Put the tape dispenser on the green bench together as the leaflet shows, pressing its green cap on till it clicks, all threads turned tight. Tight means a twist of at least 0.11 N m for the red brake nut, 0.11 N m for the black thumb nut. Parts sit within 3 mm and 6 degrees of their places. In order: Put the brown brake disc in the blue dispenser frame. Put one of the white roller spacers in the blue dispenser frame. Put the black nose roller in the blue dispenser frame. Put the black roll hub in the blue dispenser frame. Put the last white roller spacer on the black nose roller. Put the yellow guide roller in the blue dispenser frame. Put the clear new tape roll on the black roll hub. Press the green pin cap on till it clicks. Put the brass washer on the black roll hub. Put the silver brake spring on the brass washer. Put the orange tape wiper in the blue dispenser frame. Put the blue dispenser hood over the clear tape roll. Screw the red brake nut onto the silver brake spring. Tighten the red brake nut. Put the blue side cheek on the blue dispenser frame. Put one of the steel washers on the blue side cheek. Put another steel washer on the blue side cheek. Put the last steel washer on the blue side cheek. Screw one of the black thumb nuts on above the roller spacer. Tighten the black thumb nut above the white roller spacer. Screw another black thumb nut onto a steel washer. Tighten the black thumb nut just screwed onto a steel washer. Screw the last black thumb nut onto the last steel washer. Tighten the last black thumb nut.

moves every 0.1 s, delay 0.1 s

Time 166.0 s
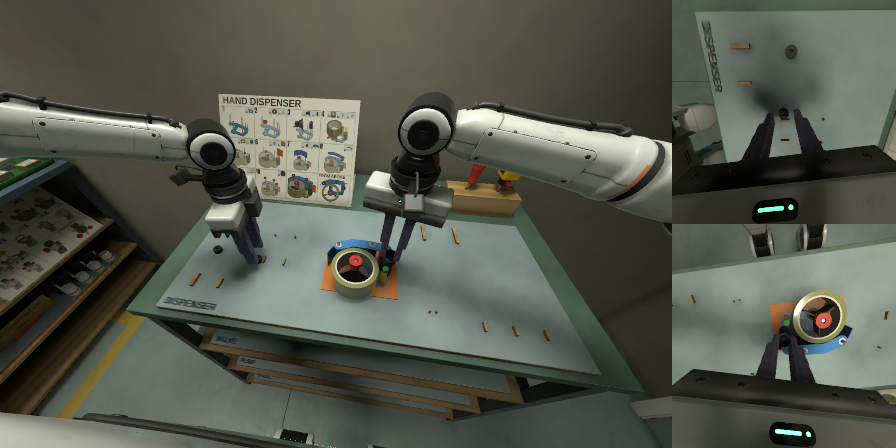C546 R527596320500600500412500548018e594534286 L452607329500600499500501600036e393515289 E508545

R500501500500551500500e500498500
R500501500500551500500
R500501500501551500500
R500501500501551500500e499497500
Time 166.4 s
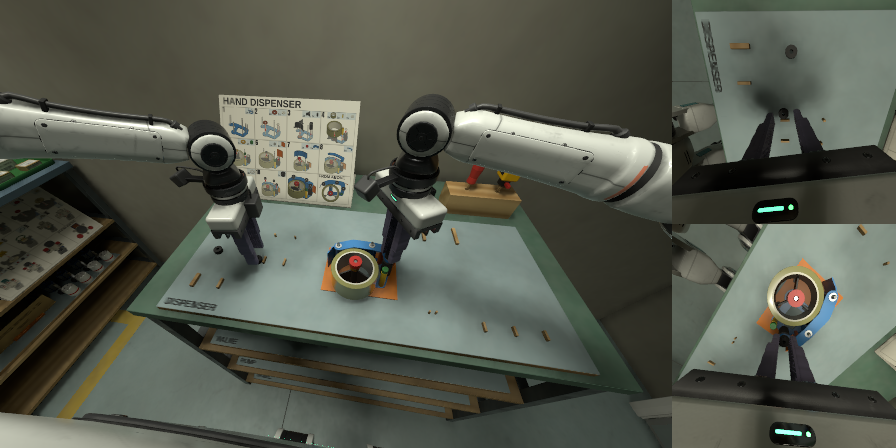C546 R527596320500600500481500598018e594534286 L452607329500600499500501600036e393515289 E508545

R500501500500551500500
R500501500500551500500
R500501500500551500500
R500501500500551500500e500497500
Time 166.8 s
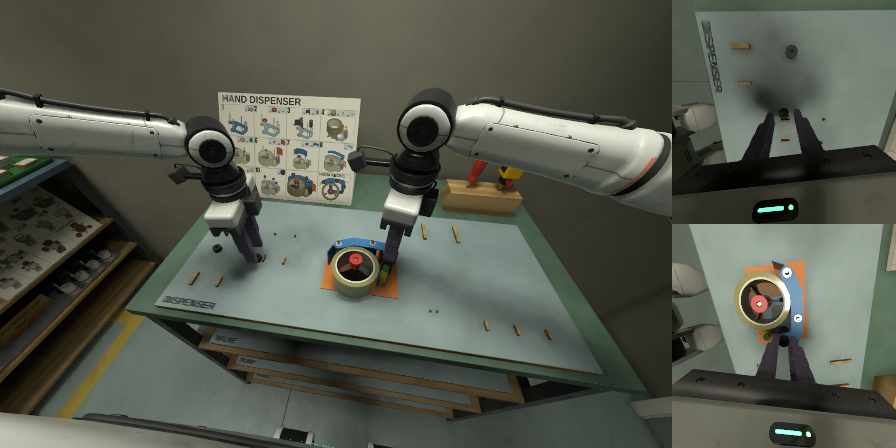C546 R527595320501600500548500588018e594532286 L452606328500600499500501600036e393514289 E508545

R500501499500551500500
R500501499500551500500
R500501499500551500500
R500501499500551500500e500498500
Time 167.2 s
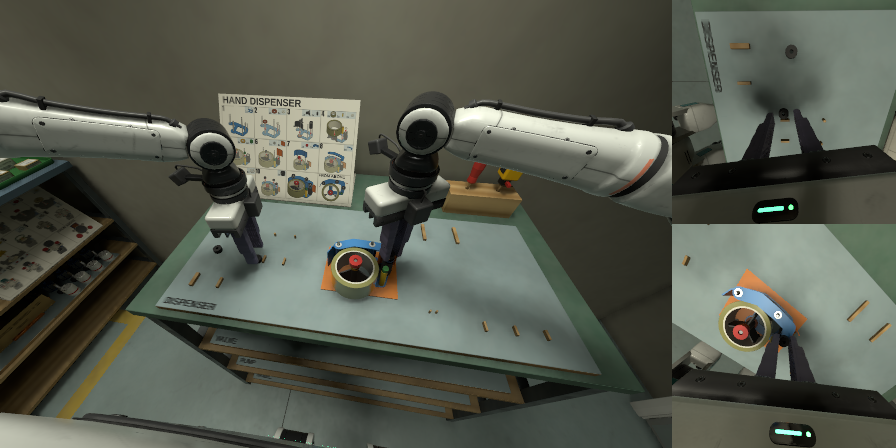C546 R527595320500600500598500519018e593532286 L452607328500600499500501600036e393515289 E508545

R500501499500550500500
R500502499500550500500
R499502500500551500500e501497499
R499502500500551500500
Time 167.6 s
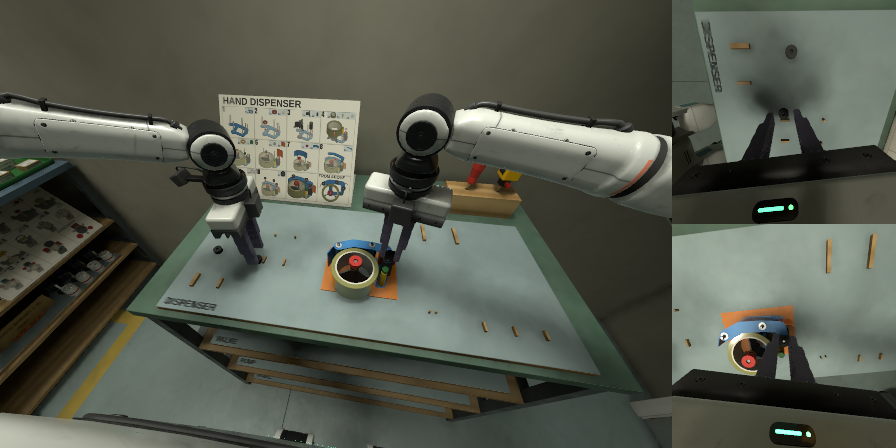C546 R527596320500600500583500445018e594531285 L452607329500600499500501600036e393515289 E508545

R499502500500551500500
R499502500500551500500
R499502500500551501500e501496499
R499502500500548500510
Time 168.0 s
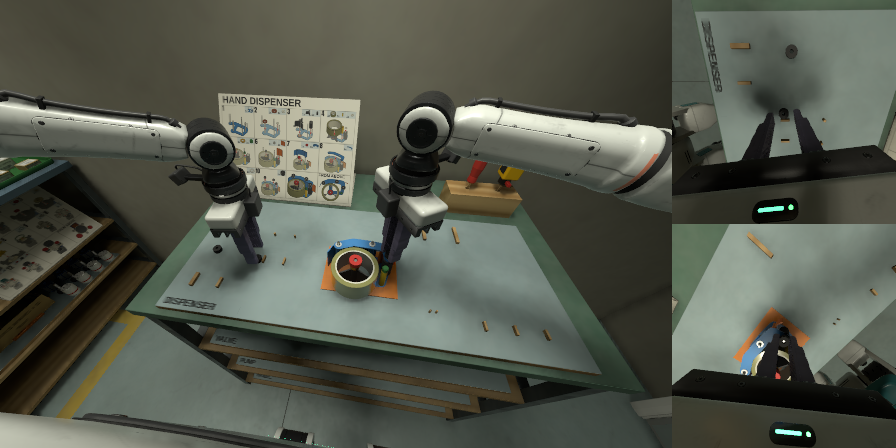C546 R527595320500600499530499404018e593530285 L452606328500600499500501600036e393515289 E508545

R499502500500532500507
hold
R499502500500483500500
R500500500500460500500
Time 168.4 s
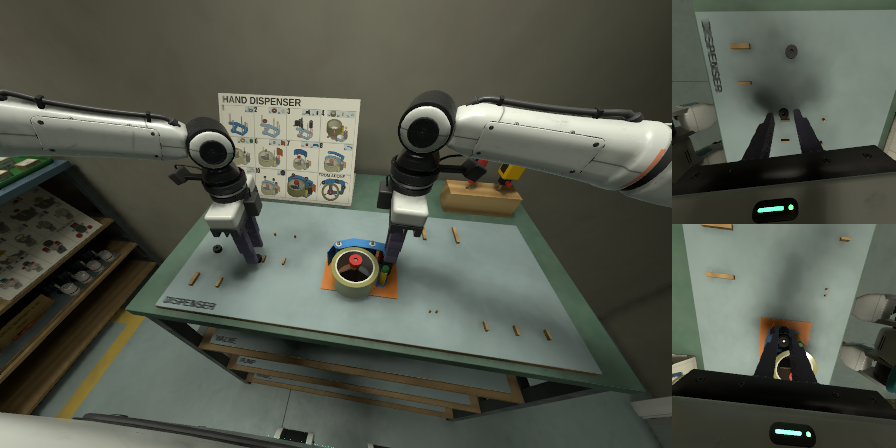C546 R527596320500600499486499401028e593529285 L452606328500600499500501600036e393514289 E508545

R500499500500450500500
R501500500500449500500e500500500
R500500500500449500500
R500500500500449500500
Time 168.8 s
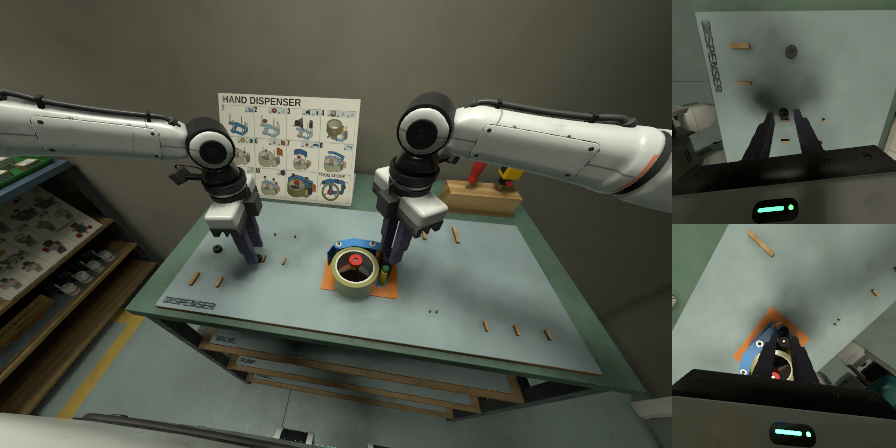C546 R527596320500600499549499413025e594530285 L452606328500600499500501600036e393514289 E508545

R500500500500449500500
R500500501500449500500
R500500500500449500500e500499500
R500500500500449500500
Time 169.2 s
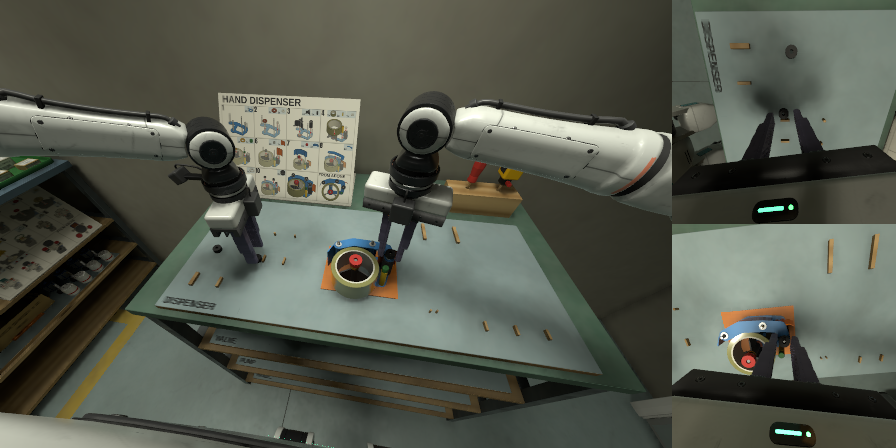C546 R527596320500600500598500482025e594531285 L452606328500600499500501600036e393514289 E508545

R501500500500449500500
R500501500500449499500
R500500500500449499500
R500500500500449500500e500500500
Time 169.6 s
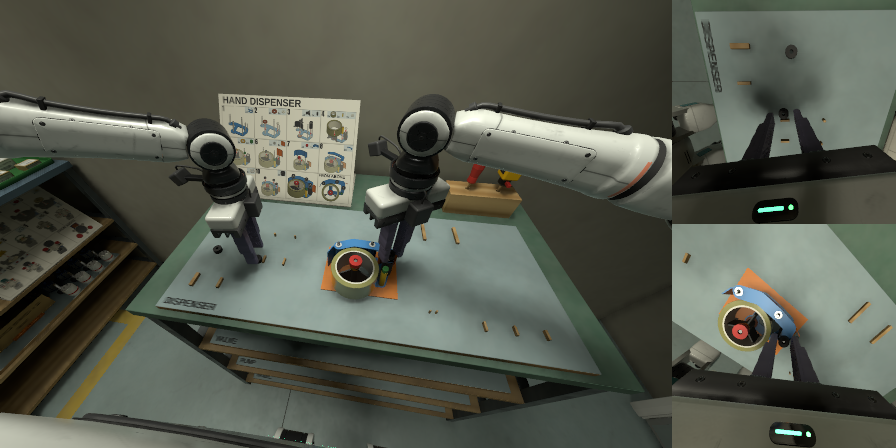C546 R527596320501600500582500557025e593533286 L452607328500600499500501600036e393515289 E508545

R500500500500450500500
R500500500500449500500
R500500500500449500500e500500500
R500500501500449500500
